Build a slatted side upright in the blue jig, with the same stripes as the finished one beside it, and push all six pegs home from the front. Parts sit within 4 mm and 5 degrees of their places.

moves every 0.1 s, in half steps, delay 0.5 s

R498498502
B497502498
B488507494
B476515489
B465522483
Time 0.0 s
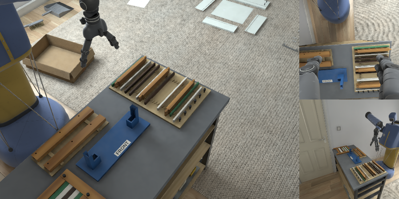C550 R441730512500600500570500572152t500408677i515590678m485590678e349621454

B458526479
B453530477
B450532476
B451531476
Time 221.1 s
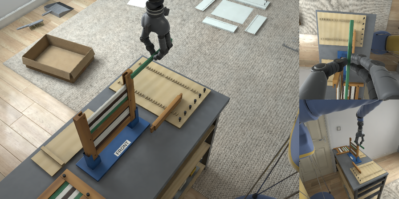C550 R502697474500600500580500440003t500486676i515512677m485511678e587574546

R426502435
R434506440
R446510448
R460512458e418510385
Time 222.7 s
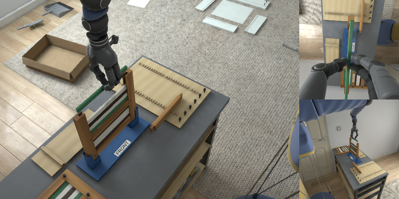C550 R460697437500600500580500440003t500486676i515512677m485511678e548577509

hold
hold
hold
R504502504500498496500e449498418
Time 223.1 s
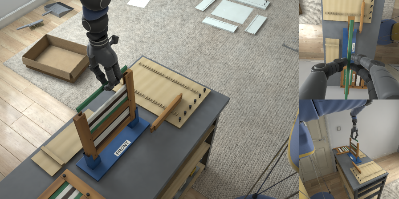C550 R460698437500600500580500440003t500486676i515512677m485511678e548577509

R504504506498498490500e444488404
R502504504498500490500
R500504504500500492500e446496404
R502508506e449500412
R504510506e455508424
R504514504
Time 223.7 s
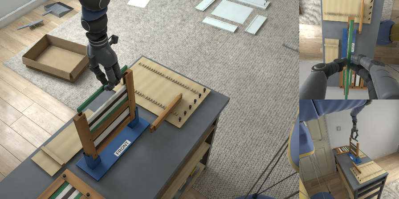C550 R461698437502600499581498441003t500486676i515512677m485511678e548576508

R504518504
R502516502
R500512500498500502500
R502512500496500504500
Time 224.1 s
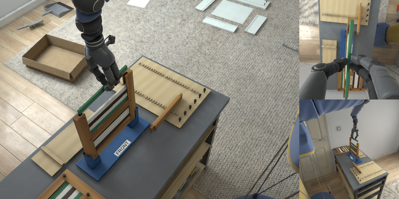C550 R460699437507600499581494441003t500486676i515512677m485511678e546573503

R506514504494500504500
R506518506
R504520506498500502500
R502514504
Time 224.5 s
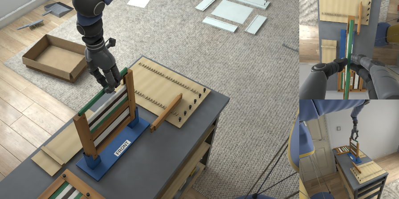C550 R460702437507600499581494441003t500486676i515512677m485511678e545575503

hold
hold
hold
hold
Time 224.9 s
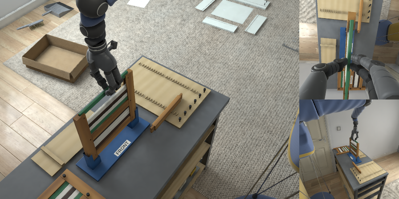C550 R461705437505600496581494441003t500486676i515512677m485511678e546578506

hold
hold
R504500504
hold
hold
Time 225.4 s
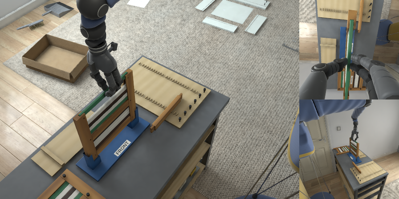C550 R460706437504600496581494441003t500486676i515512677m485511678e546579506

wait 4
R504520504
R504536504
R502540504
R502536504
R504528502
R504518502t500516492i500487494m500487495
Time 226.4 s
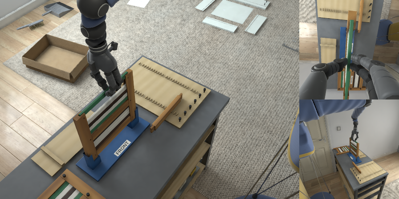C550 R461706437504600496581494441003t500486676i515512677m485511678e546579507

R504510502t500506498i500495499m500495499
Rt500499500i500501500m500501500
Rt500498500i500502500m500502500
R502504504t500497499i500503499m500503499
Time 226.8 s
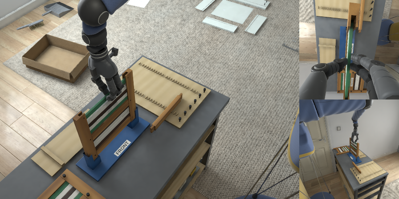C550 R460713438505600496581494441003t500486676i515512677m485511678e545584506

Rt500496500i500504500m500504500
hold
R504498504t500498500i500504500m500504500
R506480502t500499500i500503500m500503500
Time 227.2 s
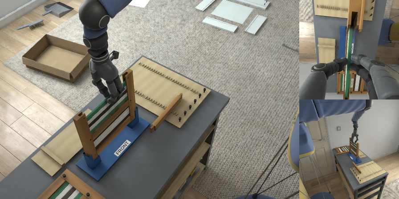C550 R461716437504600496581494441005t500485676i515512678m485512678e545586506

R510464498
R535468479502500502500t500499501m500502500e466480439
R564482460504500502500e470480445
R582488453504500504500
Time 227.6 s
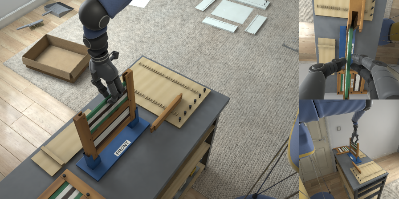C550 R460716437504600496581494441013t500481676i515516678m485516678e545586506

R592492457504502504500
R597498488504502502500
R595504528502500502500
R584508561e504496504
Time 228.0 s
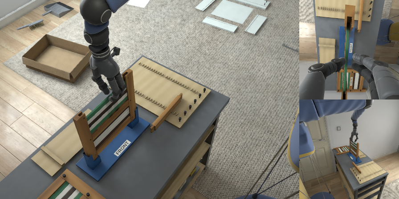C550 R464710435504600496581495441016t500480676i515519678m485519678e546581507

R573510585e510494510
R567510593e513498515
R565514590e515502517
R561524588e510506510
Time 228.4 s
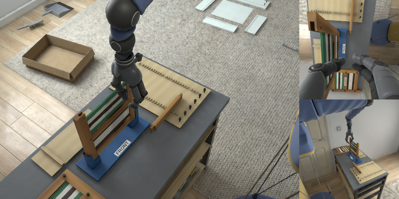C550 R483708427500600500580500440018t500479677i515519678m485520678e551578513

R555538582t500495500i500505500m500504500
R547562572t500494500i500506500m500505500
R536580559m500505500
R524594549e459552474
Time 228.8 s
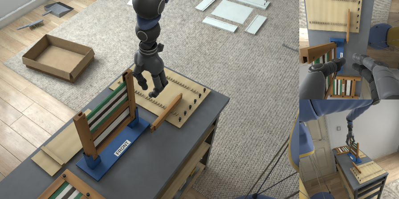C550 R500709442499600500580501441018t500479677i515519678m485520678e565578529

R517600539e451554468
R517604533500498500500e449560466
R517604533e449562464
R515602533
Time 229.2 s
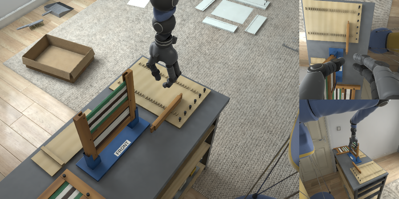C550 R512718459499600500580500441024t500476677i515522678m485522678e578583542

R515602533
R515594531e477590477
R513580527e479582477
R511564520
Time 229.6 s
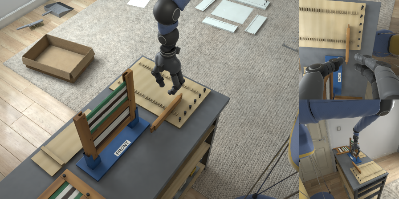C550 R516740469500600500581500441029t500473677i515525678m485525678e581596545

R507542514
R506522506
hold
hold
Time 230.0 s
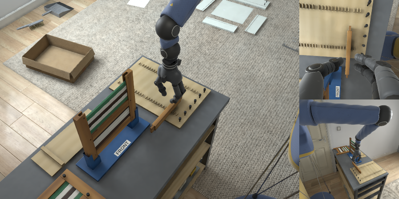C550 R519761475501600500581499441029t500473677i515525678m485525678e583613546

hold
R502502504500498500500
hold
hold
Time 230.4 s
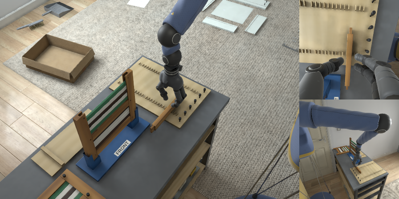C550 R521772478500600500581500441029t500473677i515525678m485525678e585621547

hold
hold
hold
hold
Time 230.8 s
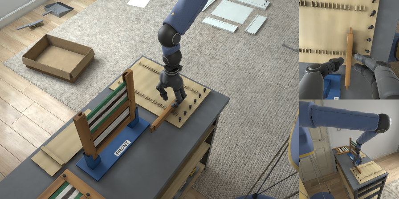C550 R520771479500600500581500442029t500473677i515525678m485525678e585621547

R502502500
R500502498
hold
hold
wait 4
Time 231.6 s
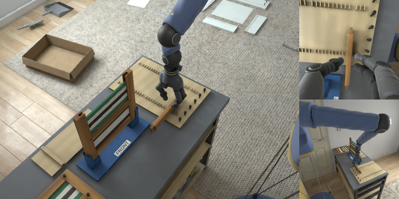C550 R520771478500600500581500442029t500473677i515525678m485525678e585621546

R494518490
R487532479
R487540477
R489542480
R494538490
R502530500t500504500i500497500m500496500
R504518502t500505500i500496500m500495500
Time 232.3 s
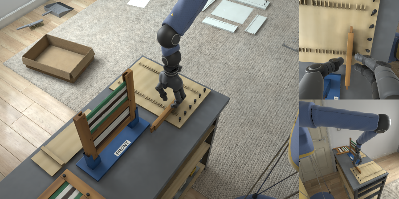C550 R519773477500600500581500442029t500473677i515525678m485525678e584622545

Rt500505500i500496500
Rt500505500i500496500m500495500
Rt500505500i500496500m500495500
Rt500501500i500496500m500495500
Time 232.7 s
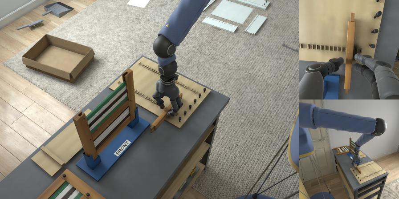C550 R516781473500600500581500442029t500473677i515525678m485525678e579629541

Rt500501500i500501500m500499500
Rt500510496i500494498m500494497
R502492502t500519492i500488495m500488495
R502478502t500525488i500482493m500482492e457480470
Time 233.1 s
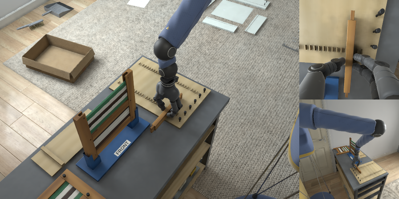C550 R517783473500600500581500442020t500479677i515521678m485520678e579630541

R502460502t500523489e457470472
R502444502500502500500i500482493m500481493e459458476
R498424506
R492406510
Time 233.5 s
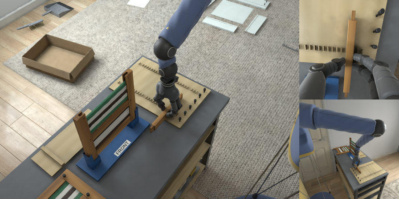C550 R517783473500600500581500442016t500480677i515519678m485518678e579630541

R487398514
R485396515e463428479
R483396519e459424474
R481396517e459426472
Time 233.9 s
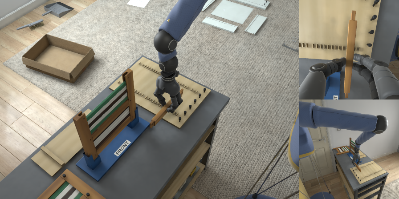C550 R517772473500600500581500441014t500482676i515519678m485518678e580623543

R483396515e457426468
R483396517
R481396517
R481398515
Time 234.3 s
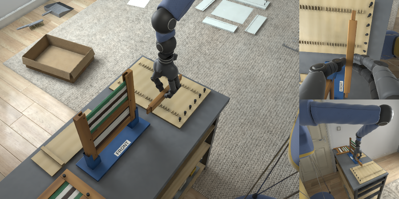C550 R513749476499600500581500441014t500482676i515519678m485518678e584609547

R476394509e448426454
R470400499e436426444
R457408478e417434429
R448426458500502500500
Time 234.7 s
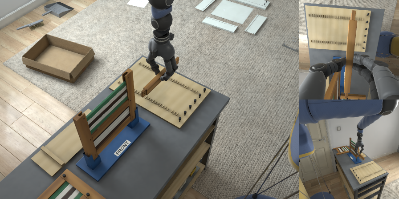C550 R509725479499600500581500441014t500482676i515519678m485518678e587593549

R440448438
R437470424
R437490418e366488381
R439500416
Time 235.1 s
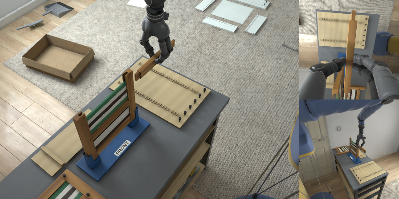C550 R503702479499600500581500441014t500482676i515519678m485518678e589579549

R439502416
R441502418
R445504422
R452508434e397506368
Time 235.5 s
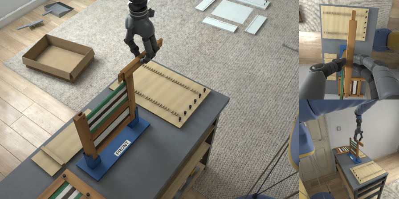C550 R489692464500600500580500440014t500482676i515519678m485518678e577573538

R466512451
R477512469
R490508488
hold
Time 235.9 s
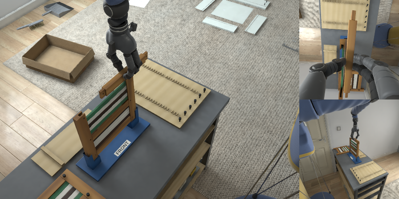C550 R474692444500600500580500440014t500482676i515519678m485518678e560573523

hold
hold
hold
R502502504
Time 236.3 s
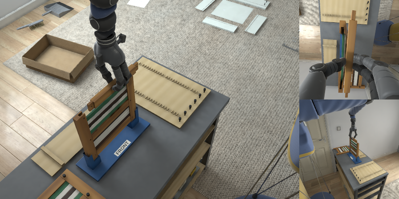C550 R467695434500600500580500440014t500482676i515519678m485518678e551575512

hold
hold
hold
hold
